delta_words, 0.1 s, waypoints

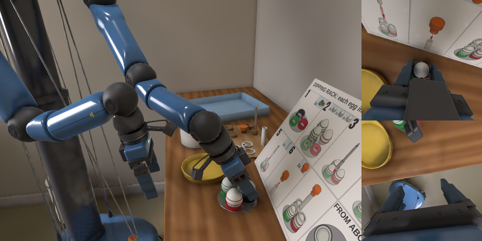R -99 366 495, 19 98 2, 4 1 -100, 94. L 153 427 516, 50 86 3, 6 0 -100, 49. Base. Camera 463, -3 39 92, 100 7 0

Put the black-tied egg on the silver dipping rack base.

R right 0 L up 4 tipaway 0 B500500500
